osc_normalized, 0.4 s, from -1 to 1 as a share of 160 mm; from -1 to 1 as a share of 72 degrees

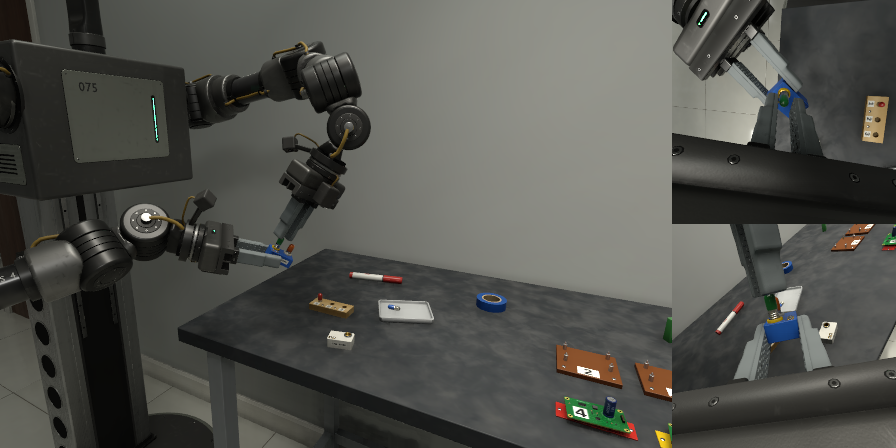R 511 -4 980, 68 68 -28, 68 -73 -12, 29. L 529 13 1024, -44 -27 -85, 14 92 -37, 14. Camera 920 -537 1206, -45 86 -24, 88 47 1

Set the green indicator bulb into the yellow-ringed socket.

[0.000, 0.000, 0.000, 0.000, 0.000, 0.000, 1.00, -0.019, -0.009, -0.033, 0.116, 0.070, 0.224, 0.74]
